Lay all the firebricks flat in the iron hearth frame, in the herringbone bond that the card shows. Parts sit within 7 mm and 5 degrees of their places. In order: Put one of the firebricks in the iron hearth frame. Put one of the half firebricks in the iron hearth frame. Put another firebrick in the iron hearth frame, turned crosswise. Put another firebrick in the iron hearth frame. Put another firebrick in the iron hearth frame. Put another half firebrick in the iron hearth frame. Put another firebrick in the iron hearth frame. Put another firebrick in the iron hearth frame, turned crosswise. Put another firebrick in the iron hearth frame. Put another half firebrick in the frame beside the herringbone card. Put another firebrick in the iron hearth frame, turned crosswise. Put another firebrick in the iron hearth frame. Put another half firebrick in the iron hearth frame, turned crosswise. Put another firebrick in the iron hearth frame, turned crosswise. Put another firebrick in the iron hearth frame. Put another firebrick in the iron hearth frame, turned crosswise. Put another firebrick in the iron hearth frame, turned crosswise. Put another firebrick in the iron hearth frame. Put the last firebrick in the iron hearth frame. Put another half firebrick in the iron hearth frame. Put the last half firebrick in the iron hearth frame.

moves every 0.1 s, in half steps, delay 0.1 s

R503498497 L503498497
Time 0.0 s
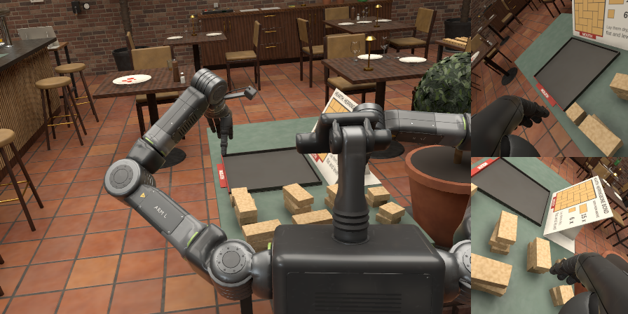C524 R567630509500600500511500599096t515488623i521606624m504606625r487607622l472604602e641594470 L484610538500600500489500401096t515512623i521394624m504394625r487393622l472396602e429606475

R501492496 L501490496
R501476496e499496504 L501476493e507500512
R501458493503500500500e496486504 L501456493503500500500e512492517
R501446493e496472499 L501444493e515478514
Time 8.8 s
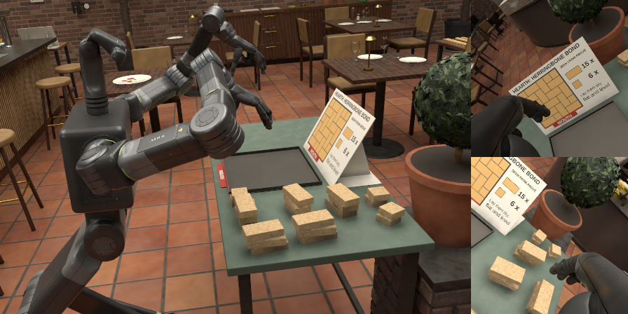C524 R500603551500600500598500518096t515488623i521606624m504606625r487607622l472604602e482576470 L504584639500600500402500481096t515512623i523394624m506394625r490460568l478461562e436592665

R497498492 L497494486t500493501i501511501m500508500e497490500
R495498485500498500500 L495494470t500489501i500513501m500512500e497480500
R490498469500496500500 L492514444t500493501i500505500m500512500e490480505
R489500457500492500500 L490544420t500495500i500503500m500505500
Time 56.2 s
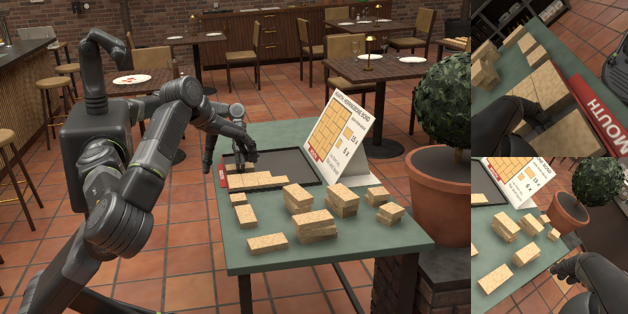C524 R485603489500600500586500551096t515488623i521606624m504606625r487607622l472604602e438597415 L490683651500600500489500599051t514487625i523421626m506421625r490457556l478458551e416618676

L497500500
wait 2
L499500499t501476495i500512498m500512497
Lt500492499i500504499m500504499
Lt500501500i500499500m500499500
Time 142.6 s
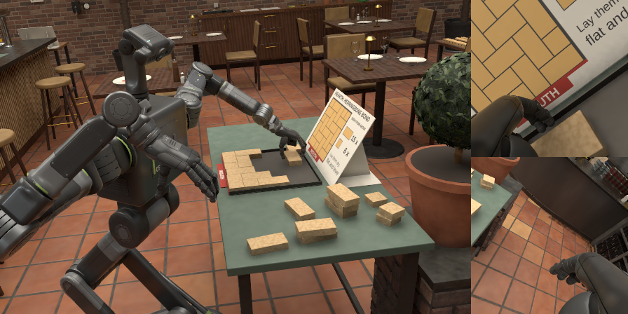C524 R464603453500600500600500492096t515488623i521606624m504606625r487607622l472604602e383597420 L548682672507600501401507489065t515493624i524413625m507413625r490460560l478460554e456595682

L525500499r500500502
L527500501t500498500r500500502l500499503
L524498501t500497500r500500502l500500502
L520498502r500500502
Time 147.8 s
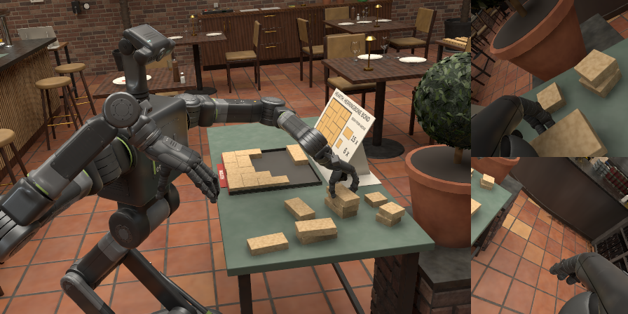C524 R464603453500600500600500492096t515488623i521606624m504606625r487607622l472604602e383597420 L575672566500600500406500466053t515487624i523419626m506419625r490460565l479461559e523619632

Lt502472494i499514498r500500497l501500497
L497490509500502500500t502469493i499517497m500516496r500500497
L492472523l500500498
L482456552500504500500r500499497l500500498
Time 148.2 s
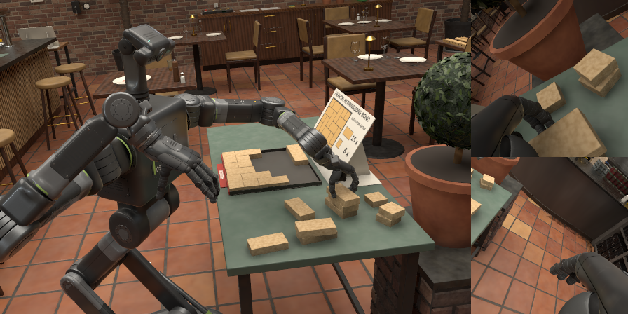C524 R464603453500600500600500492096t515488623i521606624m504606625r487607622l472604602e383597420 L575672567500600500406500466051t515486624i524420625m506420625r490460561l479461555e523619634

L466450583499504499500
L454460610500506500500r500499497l500499498
L449472622500508500500
L450482626500508500500
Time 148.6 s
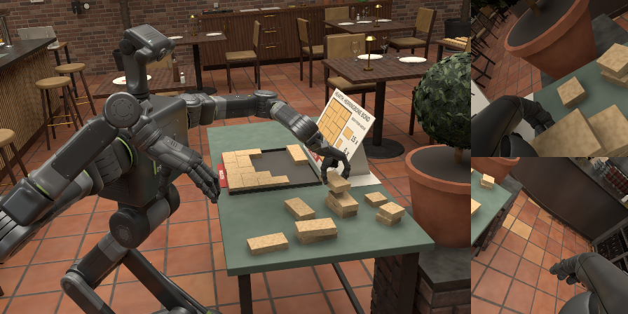C524 R464603453500600500600500492096t515488623i521606624m504606625r487607622l472604602e383597420 L569664584501600500405500470051t515486625i524420625m506420625r490459558l479460553e512614653

L450488623500506500500r500499499l500499499
L450492623500506500500
L449494625500508500500
L450498623500508500500r499499499l500499499
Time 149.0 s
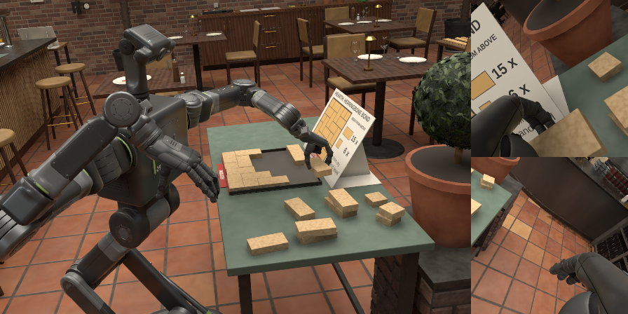C524 R464603453500600500600500492096t515488623i521606624m504606625r487607622l472604602e383597420 L559663609501600499403501474051t515486625i524420625m506420625r490458557l478459552e490606672

L450500623501508501500e372452555
L450504623501508501500e371456541
L450506623500506500500
L450508623500506500500
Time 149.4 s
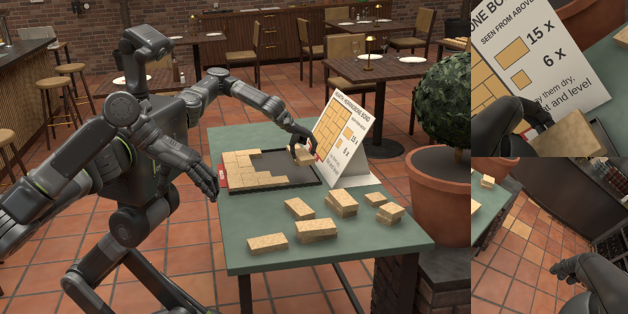C524 R464603453500600500600500492096t515488623i521606624m504606625r487607622l472604602e383597420 L550663630501600500402501479051t515486625i524420625m506420625r490458556l478458551e471599680

L452510622500506500500
L453514623500508500500
L453516620500508500500e426462491
L453520620500508500500e442464489
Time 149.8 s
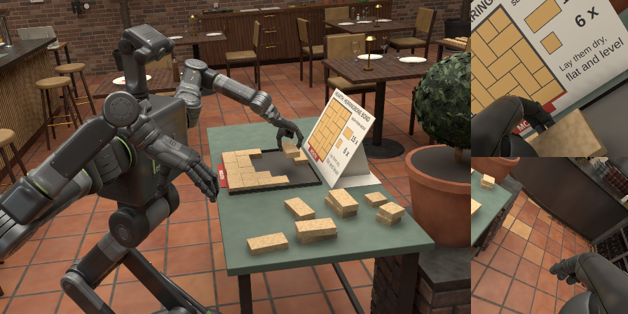C524 R464603453500600500600500492096t515488623i521606624m504606625r487607622l472604602e383597420 L541666655501600499401501484051t515486625i524420625m506420625r489458556l478458551e449589682

L456526615500506500500e467464488
L462532599501506501500e486474492
L474536572t504468492r500499500
L486528539
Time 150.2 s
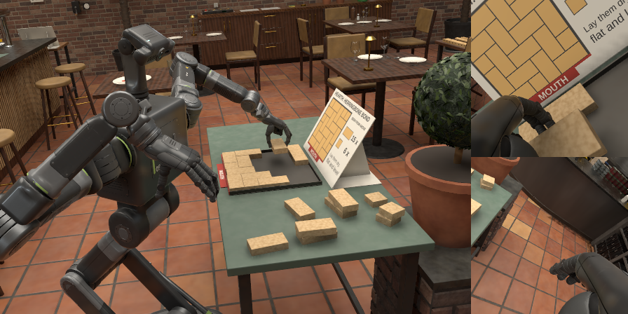C524 R464603453500600500600500492096t515488623i521606624m504606625r487607622l472604602e383597420 L532672678500600499401500489051t514486625i524420625m506420625r489458556l478458551e441583680

L493512516
hold
hold
L501496496
